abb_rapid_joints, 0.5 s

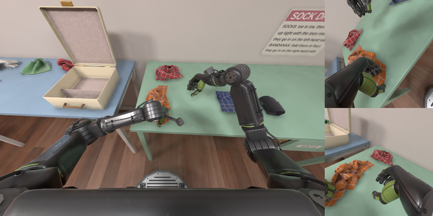R joints 37 29 -16 107 51 -86 27, 525 -156 319, -3 39 -92, 98 21 6, 30, tips 15 24 124, 21 69 125, 4 70 126, -13 70 122, -27 72 109. L joints 50 20 -70 117 27 -97 54, 404 3 204, -6 12 -99, -93 36 10, 35, tips 15 -21 124, 21 -72 126, 4 -72 125, -13 -72 122, -28 -74 109. Torso joints 396. Base. Head 0 52. Camera 98 -1 720, 61 0 -79, 0 -100 0
T_ROB_R: MoveAbsJ [37.1,29.2,-16.2,107.4,51.4,-85.7,27.2], vmax, fine, tool0;
T_ROB_R: g_MoveTo 30.1;
T_ROB_R: Set_thumb [14.8,24.2,124.4];
T_ROB_R: Set_index [21.0,69.2,125.4];
T_ROB_R: Set_middle [4.4,69.5,125.6];
T_ROB_R: Set_ring [-13.0,69.8,122.0];
T_ROB_R: Set_little [-27.2,72.0,109.4];
T_ROB_L: MoveAbsJ [49.9,19.9,-69.7,116.6,27.0,-96.7,54.4], vmax, fine, tool0;
T_ROB_L: g_MoveTo 35.3;
T_ROB_L: Set_thumb [15.3,-21.5,124.0];
T_ROB_L: Set_index [20.9,-72.0,125.7];
T_ROB_L: Set_middle [3.9,-71.6,125.0];
T_ROB_L: Set_ring [-12.7,-71.8,122.1];
T_ROB_L: Set_little [-28.0,-74.1,109.2];
Set_torso [396.3];
Set_base [0.0,0.0,0.0];
Set_head [0.0,52.0];

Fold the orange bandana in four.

T_ROB_R: MoveAbsJ [37.2,29.1,-16.2,107.4,51.3,-85.7,27.1], vmax, fine, tool0;
T_ROB_R: g_MoveTo 29.9;
T_ROB_R: Set_thumb [14.9,24.0,124.4];
T_ROB_R: Set_index [20.9,68.5,125.3];
T_ROB_R: Set_middle [4.4,68.9,125.5];
T_ROB_R: Set_ring [-12.9,69.0,121.9];
T_ROB_R: Set_little [-27.1,72.2,109.4];
T_ROB_L: MoveAbsJ [49.4,20.1,-70.0,116.1,26.4,-95.7,54.2], vmax, fine, tool0;
T_ROB_L: g_MoveTo 35.7;
T_ROB_L: Set_thumb [15.0,-22.0,124.0];
T_ROB_L: Set_index [20.9,-71.9,125.8];
T_ROB_L: Set_middle [3.9,-71.1,125.1];
T_ROB_L: Set_ring [-12.7,-71.4,122.0];
T_ROB_L: Set_little [-27.9,-73.9,109.2];
